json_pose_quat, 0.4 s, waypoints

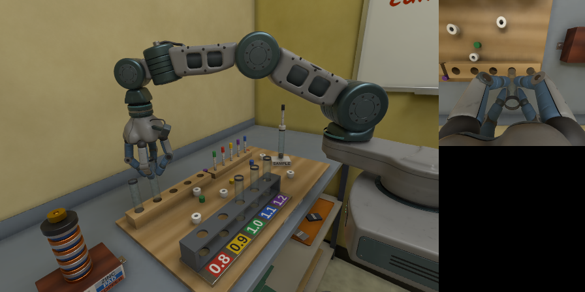R 637 267 145, 0 0 -100, 73 68 0, 18, tips 0 -18 157, 18 0 157, 0 19 157, -19 0 157. Base. Camera 131 575 424, 59 -72 -36, -78 -62 -6
{"arm": {"position": [0.637, 0.267, 0.145], "rotation": [0.000, 0.399, 0.917, 0.001], "gripper": 0.018, "thumb": [0.000, -0.018, 0.157], "index": [0.018, 0.000, 0.157], "middle": [0.000, 0.019, 0.157], "ring": [-0.019, 0.000, 0.157]}, "base": [0.000, 0.000, 0.000]}

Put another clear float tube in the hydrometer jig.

{"arm": {"position": [0.492, 0.253, 0.191], "rotation": [0.000, 0.399, 0.917, 0.000], "gripper": 0.003, "thumb": [0.000, -0.006, 0.151], "index": [0.002, 0.000, 0.148], "middle": [0.000, 0.002, 0.148], "ring": [-0.002, 0.000, 0.148]}}
